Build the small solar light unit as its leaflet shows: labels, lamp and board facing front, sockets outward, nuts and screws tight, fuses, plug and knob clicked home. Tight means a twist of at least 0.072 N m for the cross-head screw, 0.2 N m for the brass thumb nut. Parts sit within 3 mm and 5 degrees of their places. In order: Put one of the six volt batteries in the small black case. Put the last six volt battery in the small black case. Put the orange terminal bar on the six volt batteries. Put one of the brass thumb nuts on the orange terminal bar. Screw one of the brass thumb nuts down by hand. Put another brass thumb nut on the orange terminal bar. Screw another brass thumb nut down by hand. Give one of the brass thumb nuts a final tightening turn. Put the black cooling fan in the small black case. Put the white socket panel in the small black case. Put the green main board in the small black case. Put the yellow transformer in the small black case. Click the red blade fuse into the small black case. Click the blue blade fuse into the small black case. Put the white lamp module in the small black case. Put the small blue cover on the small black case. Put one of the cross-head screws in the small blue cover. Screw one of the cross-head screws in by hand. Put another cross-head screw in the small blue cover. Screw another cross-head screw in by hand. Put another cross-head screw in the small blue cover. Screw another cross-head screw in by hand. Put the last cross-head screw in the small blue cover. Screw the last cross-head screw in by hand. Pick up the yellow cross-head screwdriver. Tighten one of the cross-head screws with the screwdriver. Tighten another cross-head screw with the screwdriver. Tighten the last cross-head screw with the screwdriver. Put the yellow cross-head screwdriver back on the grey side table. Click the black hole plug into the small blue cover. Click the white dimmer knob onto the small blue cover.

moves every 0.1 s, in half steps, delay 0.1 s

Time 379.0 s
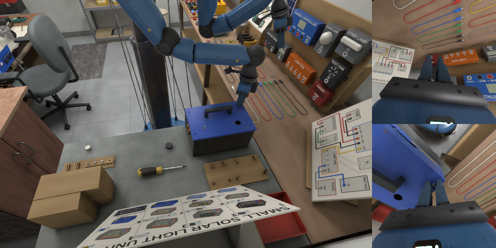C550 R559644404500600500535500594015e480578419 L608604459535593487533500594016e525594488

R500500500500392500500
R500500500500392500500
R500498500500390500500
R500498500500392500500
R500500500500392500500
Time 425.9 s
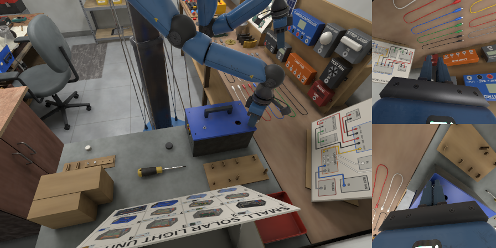C550 R565644374500600500444500417007e494562402 L608604459535593487533500594016e525594488

R500500500498546499500
R500500500500588500500
R499500502500604500500
R500500503500606500500
R502500501500608500500
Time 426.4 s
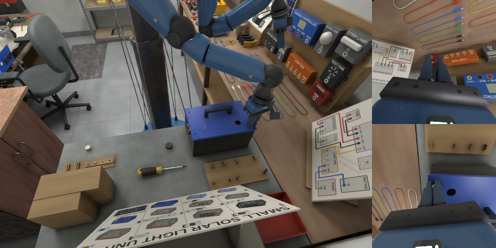C550 R565644374500600500409500460007e493563402 L608604458535593487533500594016e525594488

R502500501500608500500
R502500501500608500500
R503500503501608498500
R504500501501608498500
R504500501500608500500
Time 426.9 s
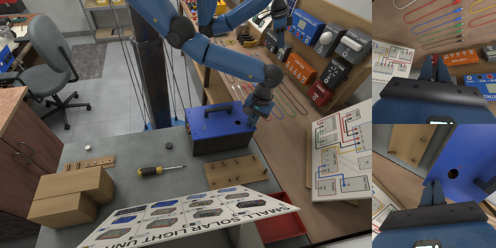C550 R564644374500600500426500567007e493563402 L608604458535593487533500594016e525594488

R504500501500608500500
R506500500500608497500
R506500500500608497500
R506500500500608500500
R504500498500608500500
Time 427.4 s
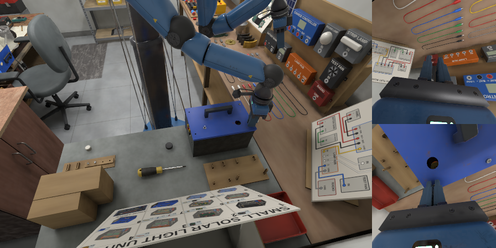C550 R564644374499600500520500598007e493563402 L608604459535593487533500594016e525594488

R504500498500610497500
R504500498498610499500
R504500498498608499500
R504500498498608499500
R503500497498608499500
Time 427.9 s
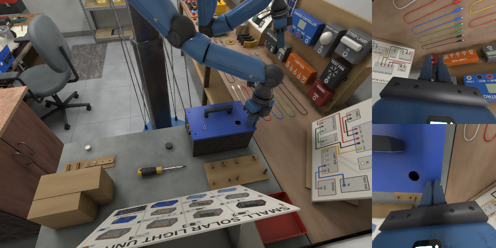C550 R564644374499600500591501540007e494563402 L608604459535593487533500594016e525594488

R503500497498608499500
R503500497498608499500
R503500497498608499500
R501500496500608500500
R501500496500608500500
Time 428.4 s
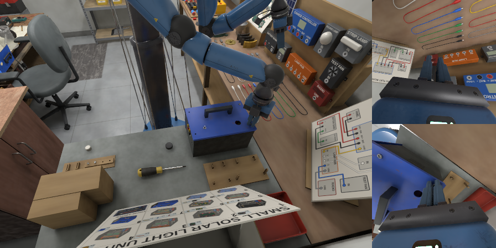C550 R565644374499600500574500433007e494562402 L608604459535593487533500594016e525594488

R500500497498608499500
R500500497498608499500
R500500497500600500500
R500500497500562500500
hold
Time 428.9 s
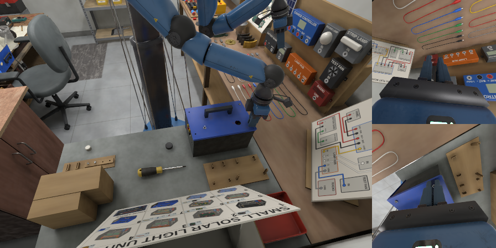C550 R565644374500600501487501401007e493563402 L608604459535593487533500594016e525594488

R500500500
hold
R500500500500500500510
R500500500500500500508
hold
hold
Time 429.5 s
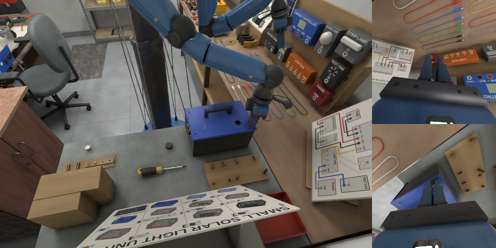C550 R565644374500600500483500401016e494562402 L608604458535593487533500594016e525594488

R500500500500492500500
R500500500500450500500
R500498500500408500500
R500498500498388499500
R500498500498384499500
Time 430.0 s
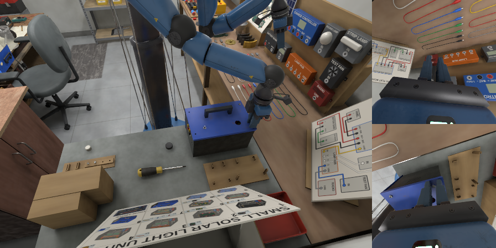C550 R565644374500600500520500402015e494562402 L608604459535593487533500594016e525594488

R497500500500384500500
R499500502502386501500
R500500500500386500500
R500500500500384500500
R497500500500384500500
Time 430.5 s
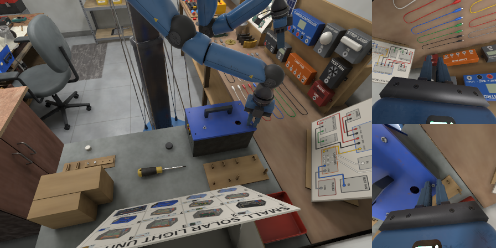C550 R565644374500600500597500475015e493563402 L608604459535593487533500594016e525594488

R500498500500384500500
R500500500500384500500
R500500500500386500500
R500500500500386500500
R500498500500384500500
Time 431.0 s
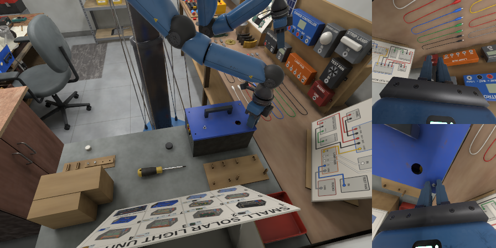C550 R565644374500600500573500569015e493562402 L608604459535593487533500594016e525594488

R500498500500384500500
R499500502500384500500
R499500502500386500500
R500500500500386500500
R500500500500384500500
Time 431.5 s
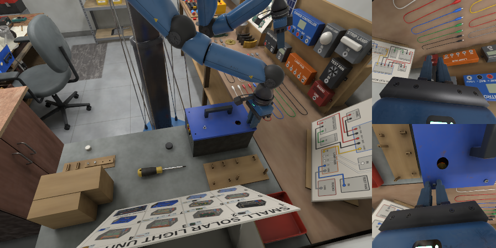C550 R565644374500600500460500592015e494562402 L608604459535593487533500594016e525594488

R500498500498384499500
R500498500498384499500
R500500500500384500500
R500500500500386500500
R498500499500386500500
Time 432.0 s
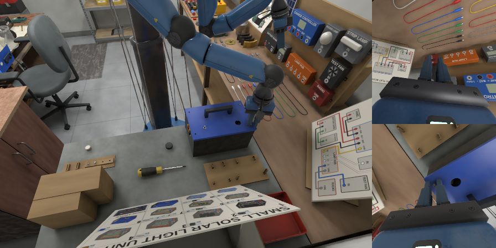C550 R565644374500600500400500504015e494562402 L608604459535593487533500594016e525594488

R500500500500384500500
R500498500500392500500
R499498502500434500500
R499500502500478500500
hold
